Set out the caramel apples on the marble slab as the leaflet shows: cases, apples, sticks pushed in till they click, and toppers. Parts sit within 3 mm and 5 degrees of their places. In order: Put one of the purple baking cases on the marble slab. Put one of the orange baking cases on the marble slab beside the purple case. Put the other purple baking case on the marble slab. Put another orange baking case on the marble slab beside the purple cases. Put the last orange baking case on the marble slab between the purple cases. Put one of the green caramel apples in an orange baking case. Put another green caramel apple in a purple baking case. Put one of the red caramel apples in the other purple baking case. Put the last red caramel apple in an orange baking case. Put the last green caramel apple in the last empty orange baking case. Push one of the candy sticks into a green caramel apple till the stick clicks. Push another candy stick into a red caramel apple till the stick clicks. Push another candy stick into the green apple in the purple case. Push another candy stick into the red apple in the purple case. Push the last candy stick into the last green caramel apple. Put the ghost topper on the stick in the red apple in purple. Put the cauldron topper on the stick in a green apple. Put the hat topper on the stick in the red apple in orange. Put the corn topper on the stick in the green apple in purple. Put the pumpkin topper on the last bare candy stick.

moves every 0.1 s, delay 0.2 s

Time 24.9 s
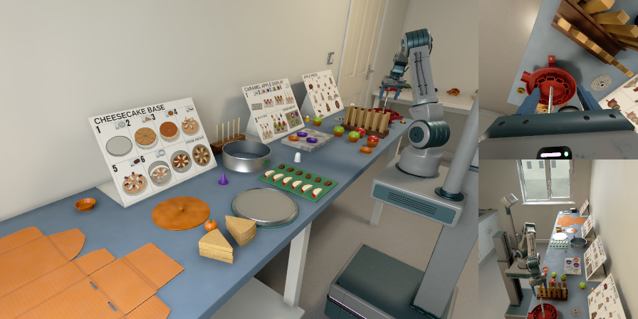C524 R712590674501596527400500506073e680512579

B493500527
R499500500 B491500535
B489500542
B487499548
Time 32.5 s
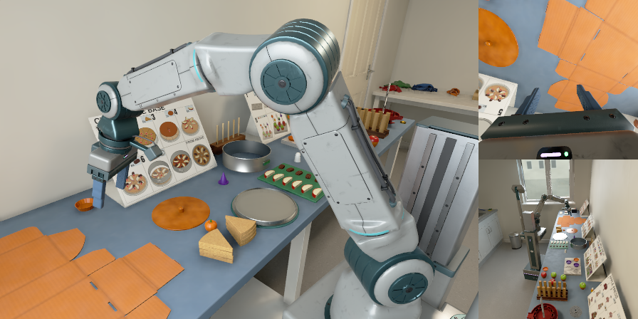C524 R422590389473596505480500402073e512512345

B549500498
B545500498
B542500499
B537500499
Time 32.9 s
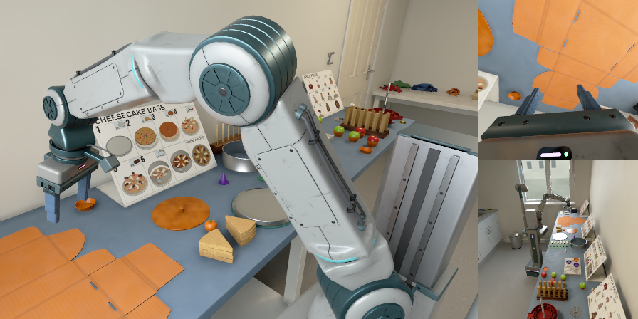C524 R407590377473596505479500402073e496512332

B533500499
B528500499
B524500499
B519500499
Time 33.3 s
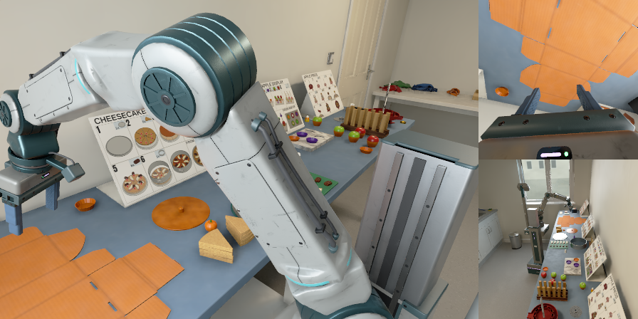C524 R397590368473596506479500402073e486512323

B515500500
B510500500
B505500501
hold
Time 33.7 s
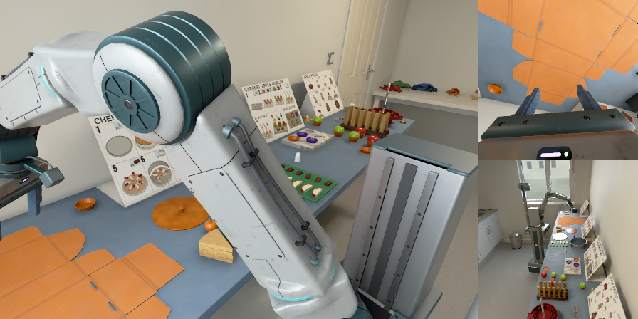C524 R392590364473596506479500402073e481512319

hold
R499503508500501500500 B500500500
R497506517500503501500
R495511531501506502500
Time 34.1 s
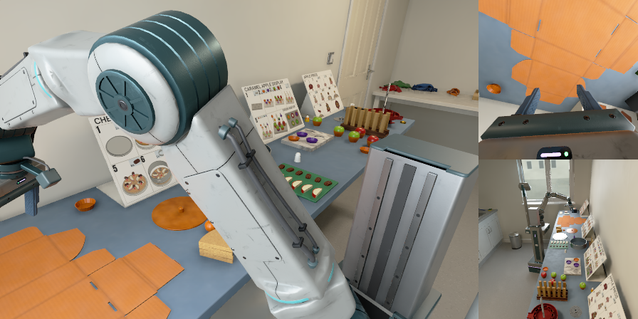C524 R392591365473596506478500402073e480512319

R494513541501508502500
R493517550501509502500
R492518554501509502500
R492519556501510503500
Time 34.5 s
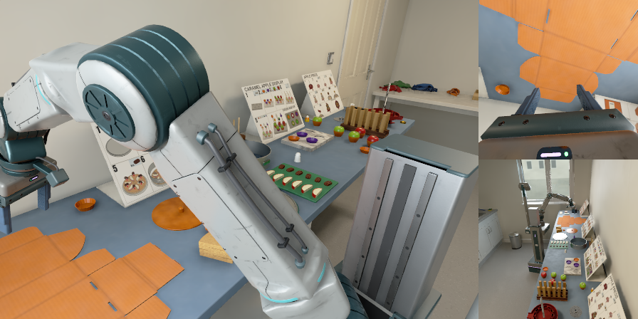C524 R389596380472596509469500405073e474517325

R492518555501510503500
R492519555502510503500
R492519555502510503500
R492519555502510503500
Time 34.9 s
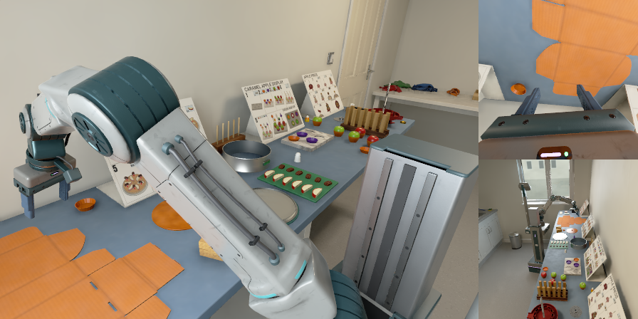C524 R385603402470594514456500410073e464526336

R492518555502510503500
R492519555502510503500
R492519554502510503500
R493520551502509502500
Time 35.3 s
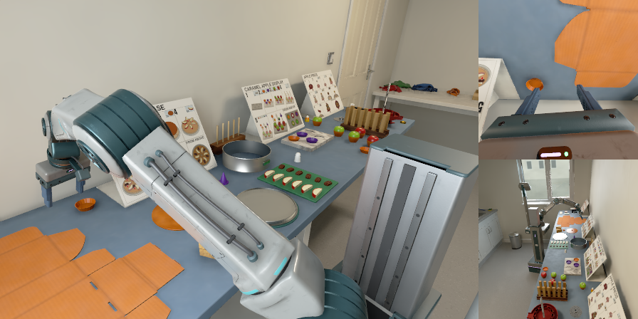C524 R382611425469593521444500417073e458539349

R493520546502508502500
R494518534502506502500
R496515523501505502500
R498509512
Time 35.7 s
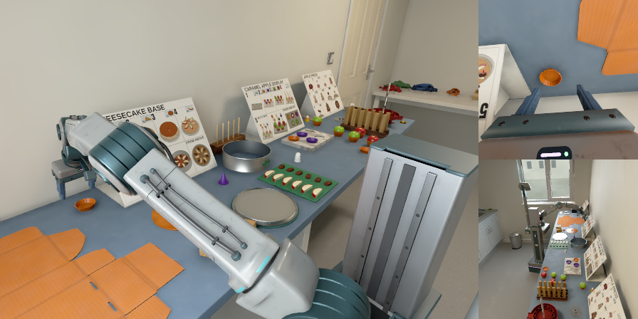C524 R379619443470592526435500424073e454555363

R499506505
hold
R500501500
hold
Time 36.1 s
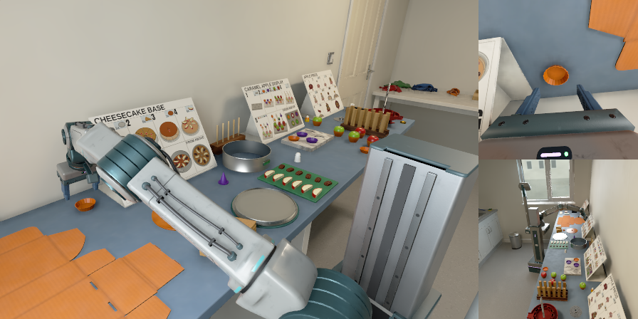C524 R378621446470591527433500426073e454558365

hold
R501509501
R501517502
R501523502
R500520502
R500514500
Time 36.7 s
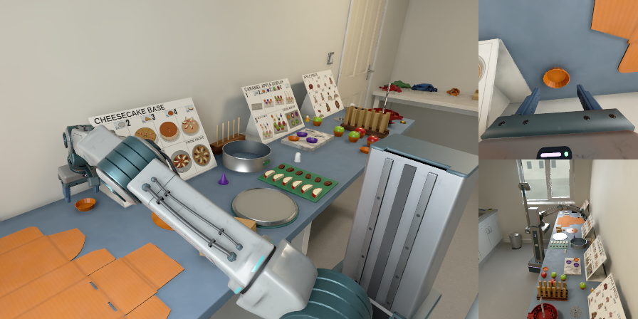C524 R378626447470591527433500426073e453561366

R500509500500500500481
hold
R500502500
hold
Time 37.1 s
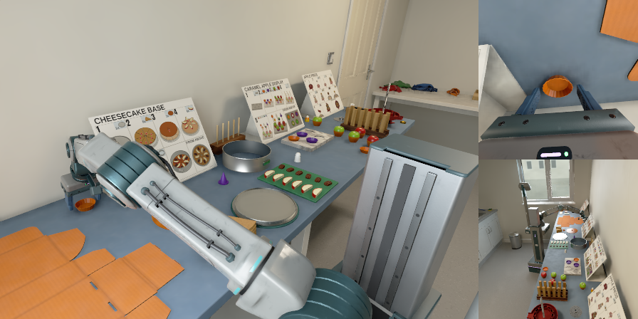C524 R378631447470591527433500426057e453562366

hold
R500501500500500500496
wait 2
R500492499
R500483496e499493493
R499477483e497481481
R497478466e496471468
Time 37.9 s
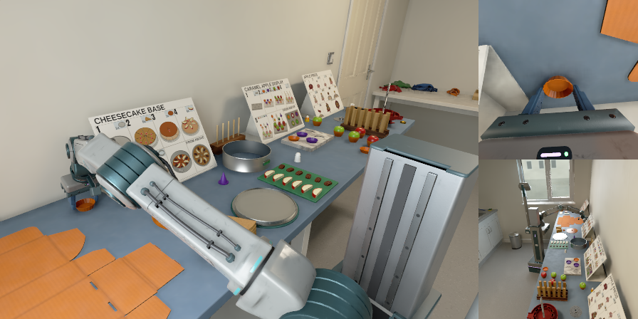C524 R378630447470591527433500426057e453561365

R495479452e497463459
R495481447
R495483445
R495484444
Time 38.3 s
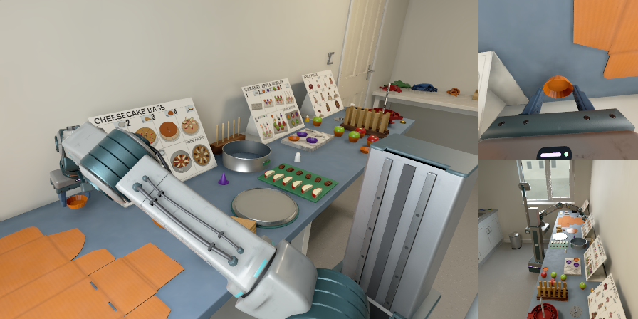C524 R377621433469591527433499426057e452548351

R495485443
R495486444
R495486445
R495487444
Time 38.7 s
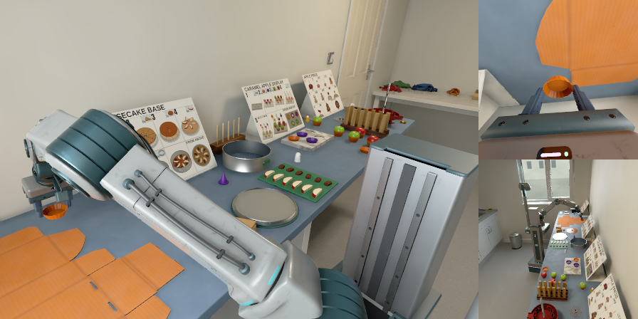C524 R375615410469591527433500426057e454537333

R495487443
R495487443
R495487444
R495488444
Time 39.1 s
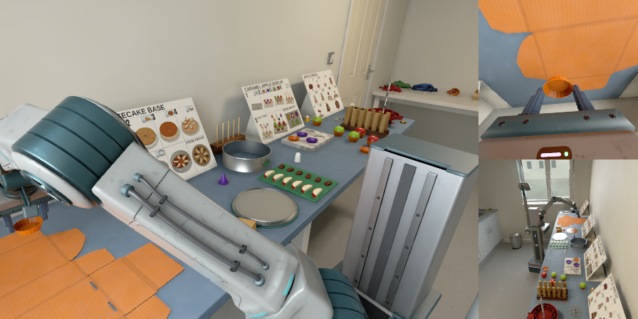C524 R374610387469591527433500425057e458531318

R494488444
R494488443
R495487443501501500500
R495488443e511500465
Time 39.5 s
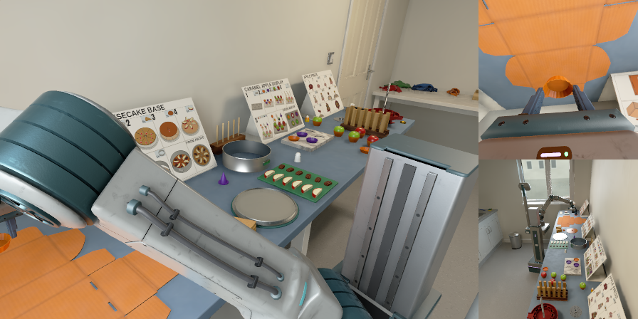C524 R372605365470591527433500426057e463528304

R494488443500500500500e510502468
R494488444
R495487444
R495488444
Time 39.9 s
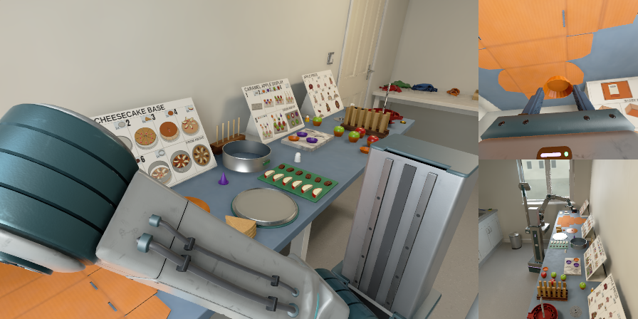C524 R370600342470591527433500426057e467528291

R495491446
R495493451
R496498462
R497503473
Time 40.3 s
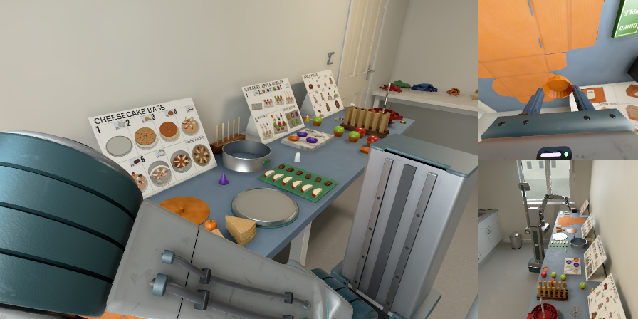C524 R369596320470591527433500426057e471529282

R499505486
R500505494
R500503499
hold
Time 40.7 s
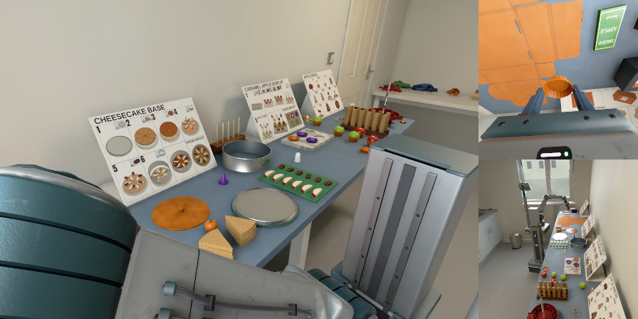C524 R368596310470591527433500426057e471531279

hold
hold
B499500500
B495500500
B490500499
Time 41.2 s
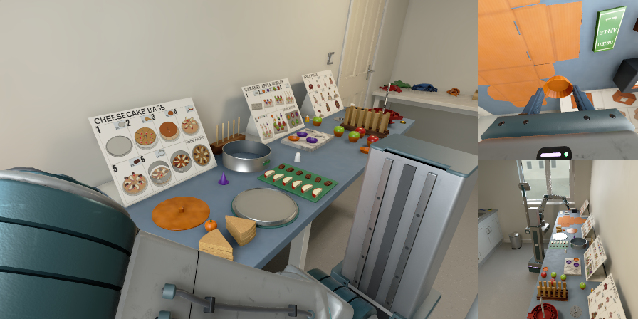C524 R368597310470591527433500426057e471531279

B483500499
B477500499
B471500499
B466500498
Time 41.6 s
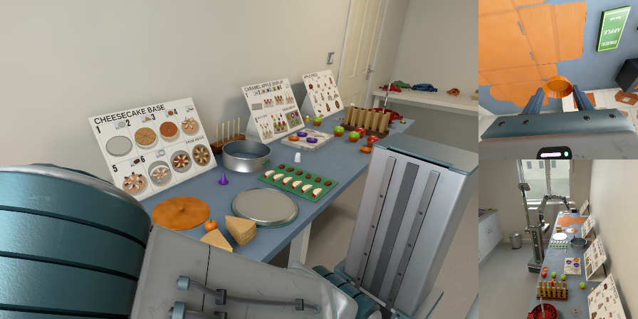C524 R371597313470591527433500426057e475531283

B461500497
B456500497
B451500497
B446500497
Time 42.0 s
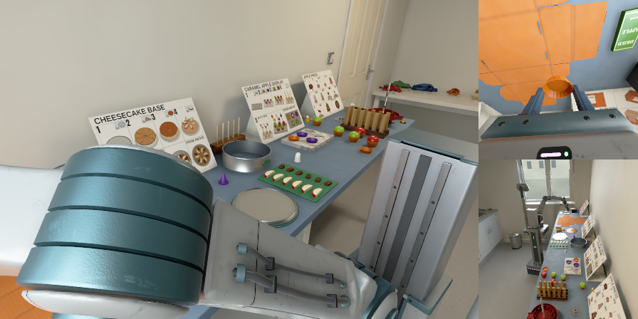C524 R382597323470591528432500426057e487531293

B442500496
B438500496
B434500496
B431500496
